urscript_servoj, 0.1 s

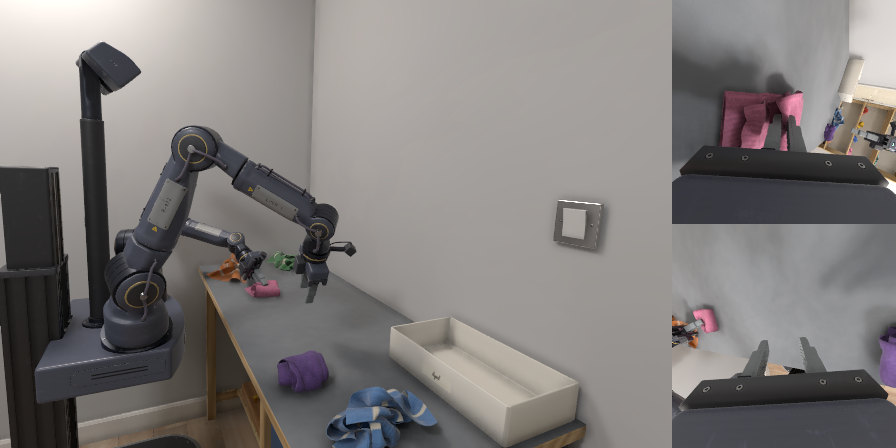R joints -13 24 -39 93 24 71 -27, 458 -267 910, 4 47 -88, -8 -88 -47, 44. L joints 72 65 71 109 -38 38 24, 471 184 793, 29 -77 -57, 20 -54 82, 8. Torso joints 409. Base. Camera 87 -1167 1231, 44 89 -14, 90 -44 4
servoj([-0.2306, 0.4111, -0.6752, 1.6239, 0.4207, 1.2331, -0.4765]) # right
rq_move(154) # right
servoj([1.2595, 1.1310, 1.2463, 1.8941, -0.6598, 0.6711, 0.4196]) # left
rq_move(237) # left
set_torso([0.409])
set_base([0.000, 0.000, 0.0000])

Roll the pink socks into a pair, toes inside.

servoj([1.2697, 1.1363, 1.2521, 1.8903, -0.6554, 0.6807, 0.4102]) # left
rq_move(242) # left
